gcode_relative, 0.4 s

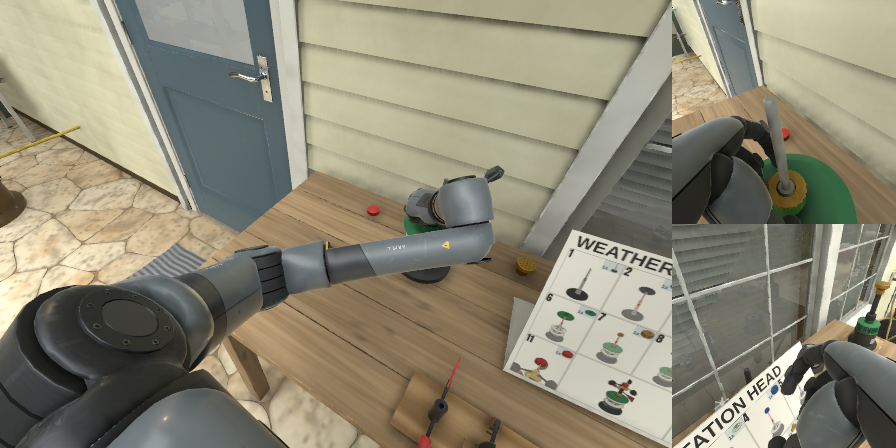R 595 -325 1082, 46 33 -82, 48 -87 -9, 25, tips 17 18 108, 26 74 109, 6 44 75, -13 40 67. L 670 170 915, 45 -17 -88, -22 -97 7, 28, tips 17 -16 108, 27 -77 109, 6 -44 75, -13 -40 67. Base. Head 36 44. Camera 117 47 1402, 58 42 -69, 58 -81 0

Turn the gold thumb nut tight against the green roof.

T1 G91 G1 X0.0 Y0.0 Z0.0 A0.0 B0.0 C0.0 S24.8
T2 G91 G1 X-0.7 Y-1.0 Z0.7 A0.1 B0.0 C11.6 S28.1
